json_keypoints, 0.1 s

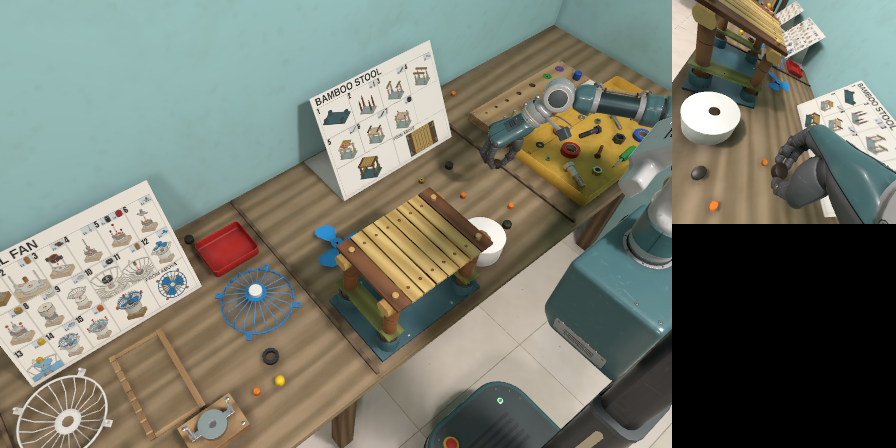R 488 -255 149, 1 0 -100, 49 87 0, 17, tips 15 29 124, 24 62 125, 6 62 125, -10 42 56, -22 42 51. Base. Camera -31 688 1181, 48 -38 -80, -62 -79 0
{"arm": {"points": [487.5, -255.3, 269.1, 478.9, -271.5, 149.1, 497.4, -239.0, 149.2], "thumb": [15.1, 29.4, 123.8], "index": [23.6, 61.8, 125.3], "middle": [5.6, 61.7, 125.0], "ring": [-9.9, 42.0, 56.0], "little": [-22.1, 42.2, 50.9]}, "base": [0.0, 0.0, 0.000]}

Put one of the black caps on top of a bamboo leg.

{"arm": {"points": [484.4, -213.7, 302.5, 479.2, -223.1, 182.5, 490.2, -203.6, 182.6], "thumb": [16.2, 39.6, 120.6], "index": [22.7, 56.6, 124.0], "middle": [5.5, 56.1, 122.9], "ring": [-10.0, 42.4, 55.8], "little": [-21.8, 42.1, 50.6]}}
